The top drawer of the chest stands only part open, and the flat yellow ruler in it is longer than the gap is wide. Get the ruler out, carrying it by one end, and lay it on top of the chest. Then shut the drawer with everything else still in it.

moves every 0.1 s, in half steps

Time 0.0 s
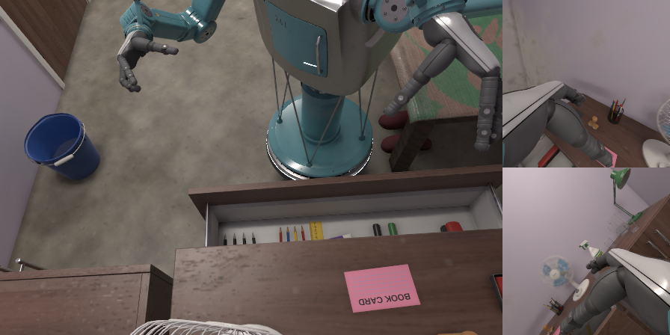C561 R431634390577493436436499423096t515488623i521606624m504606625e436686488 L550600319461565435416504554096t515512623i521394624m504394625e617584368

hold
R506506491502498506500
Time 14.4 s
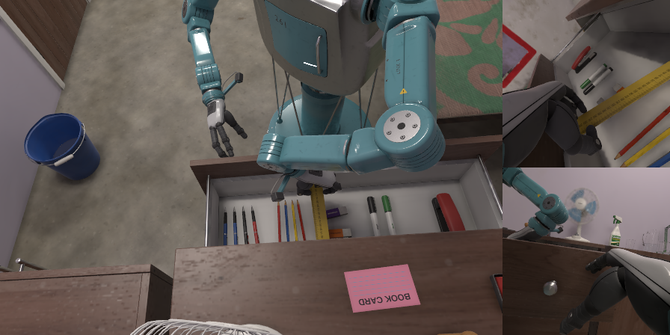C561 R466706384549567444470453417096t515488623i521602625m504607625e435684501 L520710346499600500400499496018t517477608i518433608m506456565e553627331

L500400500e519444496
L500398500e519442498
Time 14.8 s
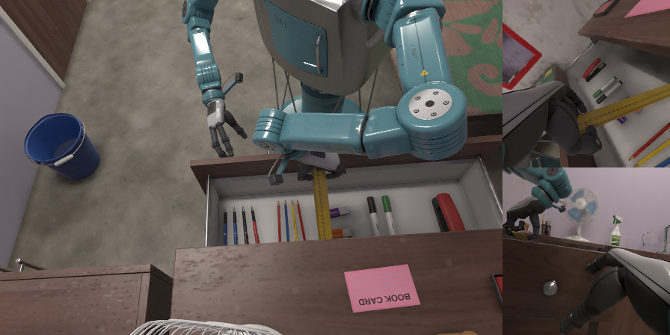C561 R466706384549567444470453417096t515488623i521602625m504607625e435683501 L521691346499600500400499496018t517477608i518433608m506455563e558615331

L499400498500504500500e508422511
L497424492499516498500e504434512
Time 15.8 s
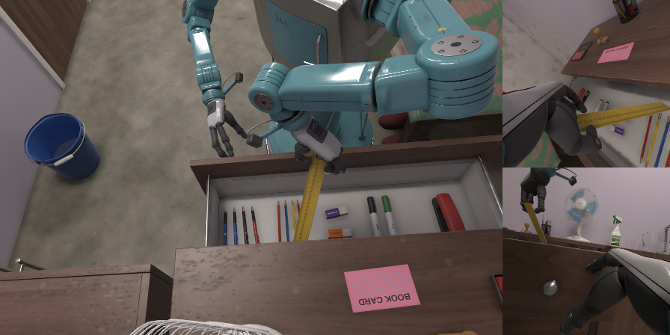C561 R466706384549567444470453417096t515488623i521602625m504607625e435683501 L518667340500600500411500545018t517477608i518433608m506455563e559595335

L492488486498536501500
L494488485498536501500
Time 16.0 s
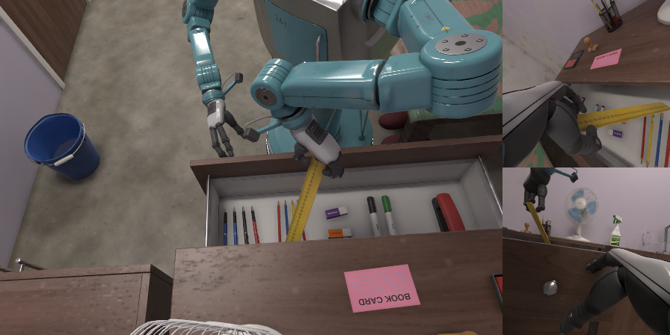C561 R466706384549567444470453417096t515488623i521602625m504607625e435683501 L517666339500600500416500554018t517477608i518433609m506455563e560595335

L494488485500534500500
L491490484500534500500
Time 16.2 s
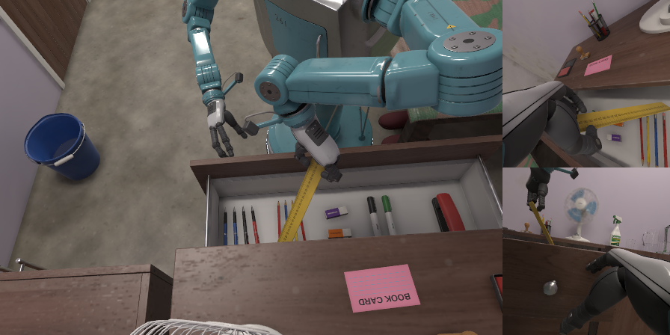C561 R466706384549567444470453417096t515488623i521602625m504607625e435683501 L516665337500600500426500567018t517477608i518433609m506455563e562594335

L492488486500536500500
L492484486498536501500
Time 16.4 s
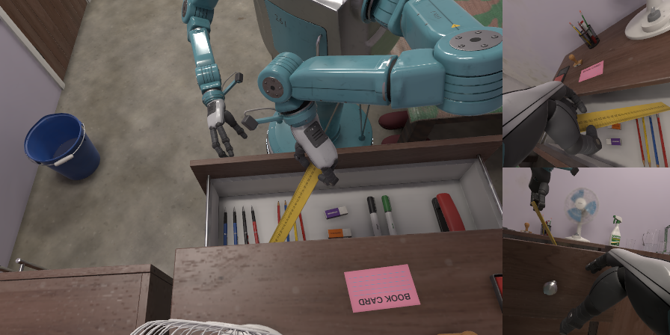C561 R466706384549567444470453417096t515488623i521602626m504607625e435683501 L515663335500600500436500577018t517477608i518433609m506455563e564594335

L489476486498536501500
L484456485500536500500
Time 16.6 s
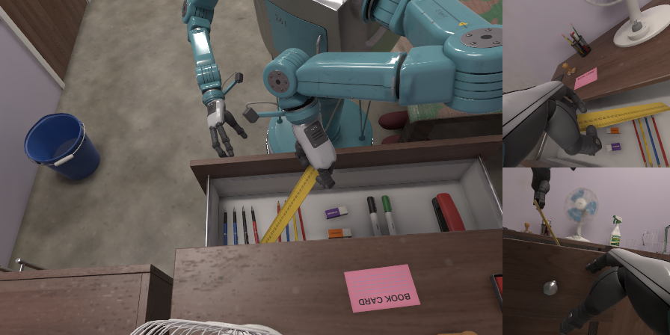C561 R466706384549567444470453417096t515488623i521602625m504607625e435683501 L514661334500600499447500585018t517477608i518433608m506455563e567594335

L478432484500534500500e525472514
L474414485500534500500e522464519
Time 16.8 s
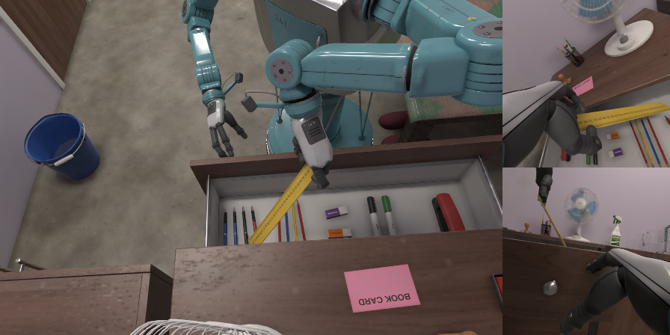C561 R466706384549567444470453417096t515488623i521602625m504607625e435683501 L512654332500600500458500591018t517477608i518433608m506455563e570591337

R500500500 L471404484500534500500e520468517
L471400484500532500500e516468518
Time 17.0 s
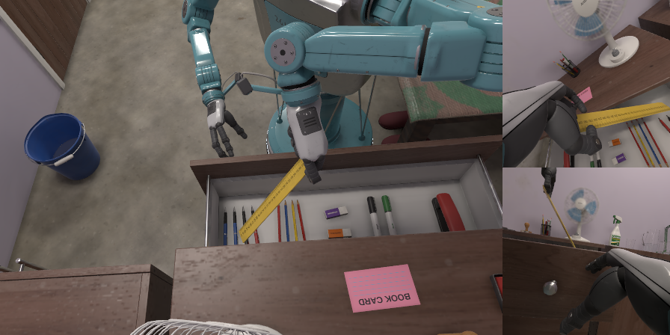C561 R466706384549567444470453417096t515488623i521602625m504607625e435684501 L509644330500600500470500595018t517477608i518433608m506455563e572587339

L471402482500532500500
L468408474500532500500
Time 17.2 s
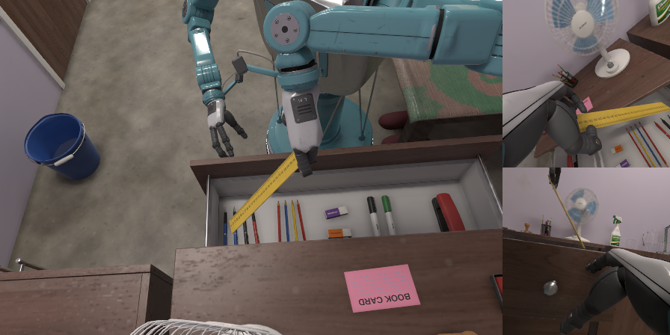C561 R466706384549567444470453417096t515488623i521602625m504607625e435684501 L506633329500600500481500598018t517477608i518433609m506455563e573584340

L466420461500528500500
L467450442498518501500
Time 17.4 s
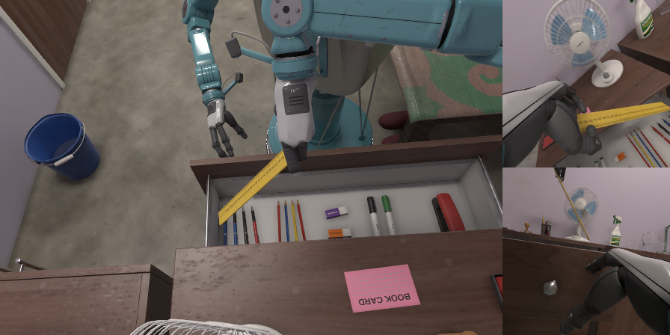C561 R466706384549567444470453417096t515488623i521602625m504607625e435684501 L502624324500600500492500600018t517477608i518433609m506455563e573582341

L469480426498508501500
L471500414
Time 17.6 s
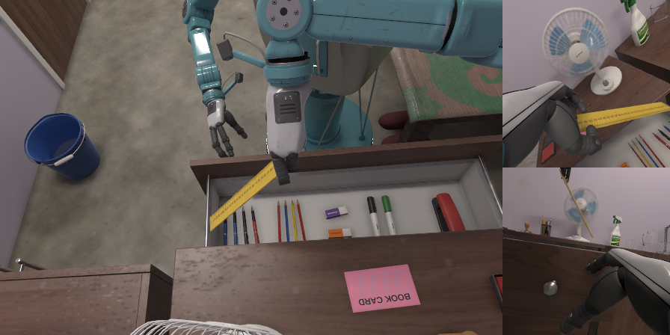C561 R466706384549567444470453417096t515488623i521602625m504607625e435684501 L499621317500600500495500600018t517477608i518433608m506455563e571583341

L473506410
L474508412
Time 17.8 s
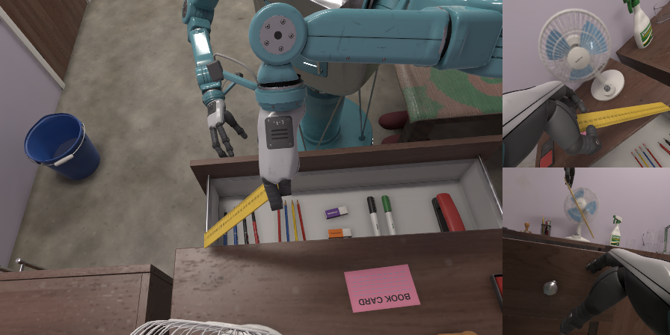C561 R466706384549567444470453417096t515488623i521602625m504607625e435684501 L496622307500600500496500600018t517477608i518433608m506455563e567585340

L474508415
L478508427
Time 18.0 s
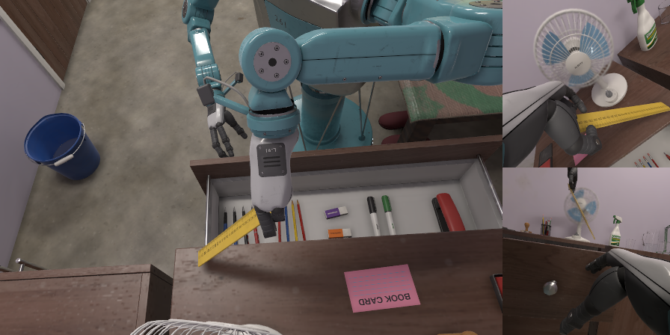C561 R466706384549567444470453417096t515488623i521602626m504607625e435684501 L493622298500600500496500600018t517477608i518433608m506455563e563586339

L482506443
L490504470
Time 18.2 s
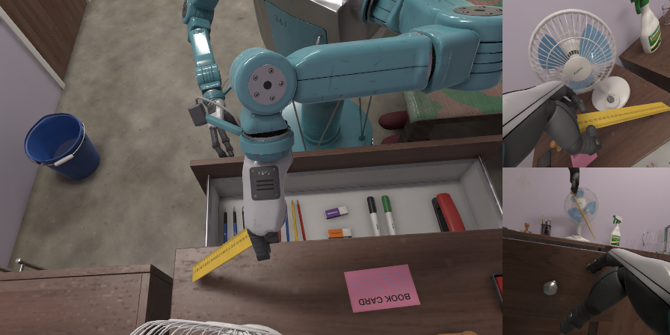C561 R466706384549567444470453417096t515488623i521602625m504607625e435684501 L491623291500600500495500600018t517477608i518433609m506455563e560587338

hold
hold
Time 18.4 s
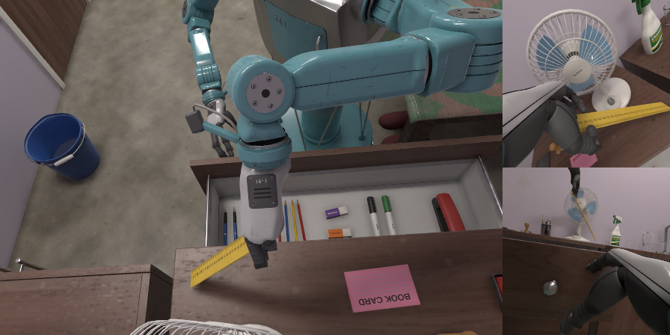C561 R466706384549567444470453417096t515488623i521602626m504607625e435684501 L491623290499600500496500600018t517477608i518433608m506455563e559587338

Lt499493497i502510495m500500499
L502504499
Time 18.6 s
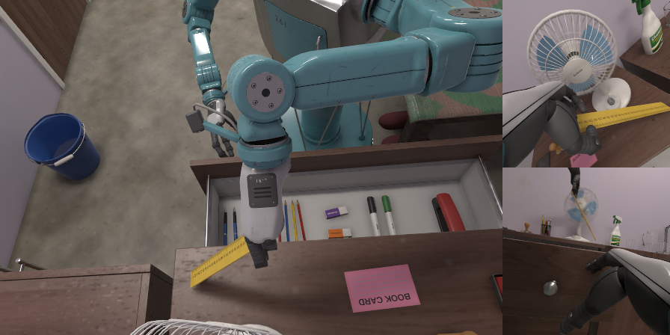C561 R466706384549567444470453417096t515488623i521602626m504607625e435684501 L491623290499600500496500600018t517477608i518433608m506455563e559587338

L506524498500502500500
L514546499
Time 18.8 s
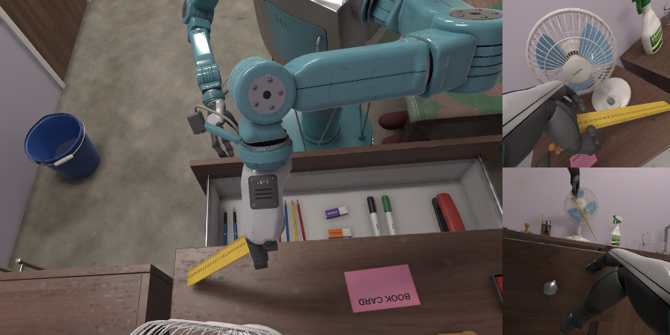C561 R466706384549567444470453417096t515488623i521602625m504607625e435684501 L491625290499600500496500600018t516477608i518433608m506455563e560588338

L533564500
L550570503
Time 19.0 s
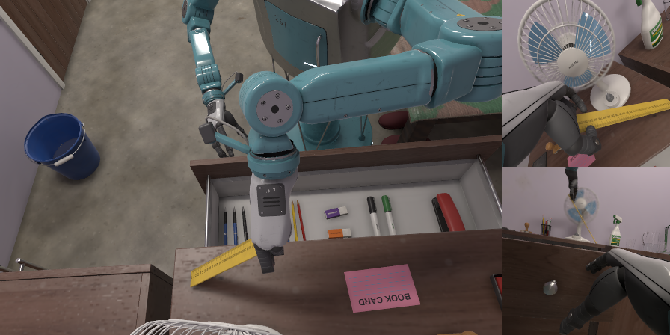C561 R466706384549567444470453417096t515488623i521602626m504607625e435684501 L494632290500600499496500600018t516477608i518433608m506455563e564591336

L560574503500500503500
L561578502501500504500
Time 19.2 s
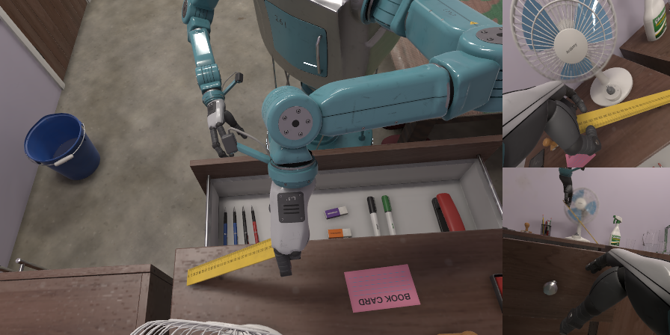C561 R466706384549567444470453417096t515488623i521602625m504607625e435684501 L501640291499600499496501600018t516477608i518433608m506455562e572595335

L558584501
L551588502501500502500e553536500
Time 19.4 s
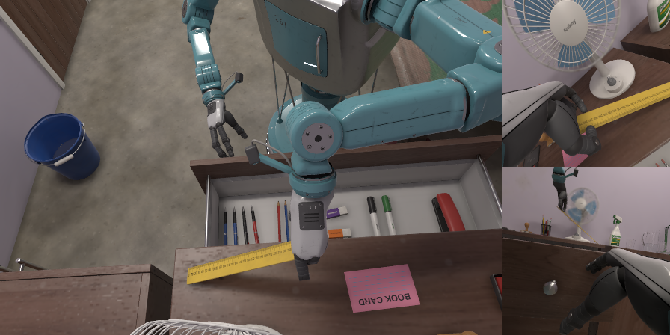C561 R466706384549567444470453417096t515488623i521602626m504607625e435684501 L507649291497600499496500600018t516477608i518433608m506455562e579600335

L543592500500500503500
L536594501
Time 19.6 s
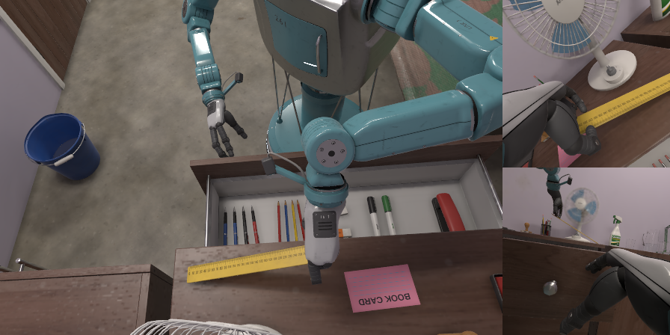C561 R466706384549567444470453417096t515488623i521602626m504607625e435683501 L512658291496600499497501600018t516477608i518433608m506455562e584604335

L526596501501498502500
L517592500501500502500
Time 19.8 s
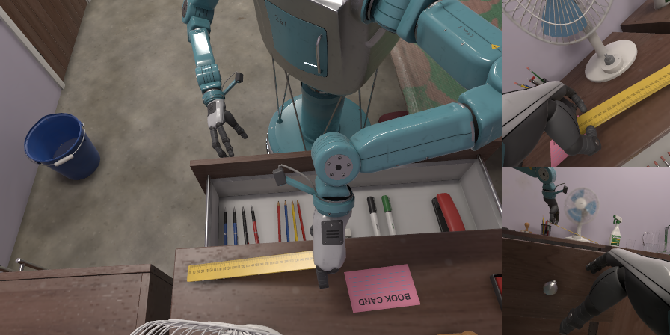C561 R466706384549567444470453417096t515488623i521602626m504607625e435683501 L514669291496600499496500600018t516477608i518433608m506455562e586608335

L513572500500500503500
L508548501
